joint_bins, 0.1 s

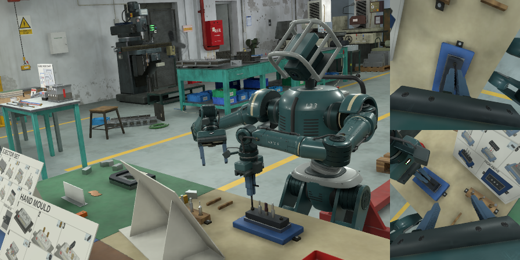R joints 48 59 -32 130 -99 80 8, 421 -173 209, 39 48 -79, 77 -64 -1, 74. L joints 83 15 -81 95 84 -98 -7, 428 5 128, 0 1 -100, -100 -7 0, 5. Torso joints 380. Base. Camera 1513 945 703, -65 -72 -23, -73 68 -9

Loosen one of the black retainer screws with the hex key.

128 128 128 128 128 128 128 172 128 128 128 128 128 128 169 0 128 128 128 128
